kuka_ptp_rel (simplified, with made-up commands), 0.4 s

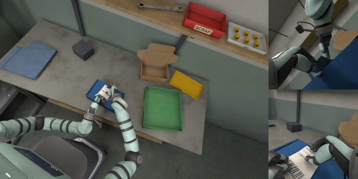R joints 50 29 -39 94 63 -58 64, 559 13 934, -3 60 -80, 96 25 15, 23, tips 15 22 104, 18 57 105, 4 59 104. L joints 28 8 -57 102 -49 -95 106, 483 17 947, 88 21 -42, -41 -9 -91, 1, tips 12 -33 103, 14 -46 104, 4 -48 104. Torso joints 249. Base. Camera 277 -215 1757, 42 9 -90, 49 -86 15

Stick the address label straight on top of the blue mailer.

R: PTP_REL {A1 -0.11, A2 0.09, A3 0.04, A4 0.36, A5 -0.13, A6 -0.13, A7 0.23}
R: GRIP(24.7)
R: SET_thumb({thumb_x -0.3, thumb_y -6.2, thumb_z 0.7})
R: SET_index({index_x 0.0, index_y 4.3, index_z 0.8})
R: SET_middle({middle_x 0.3, middle_y 1.0, middle_z 0.1})
L: PTP_REL {A1 -2.66, A2 1.20, A3 -0.91, A4 9.90, A5 7.94, A6 -1.11, A7 -7.83}
L: GRIP(8.3)
L: SET_thumb({thumb_x -0.1, thumb_y 3.9, thumb_z -0.9})
L: SET_index({index_x -0.3, index_y -1.5, index_z -0.1})
L: SET_middle({middle_x 0.0, middle_y -1.3, middle_z 0.0})
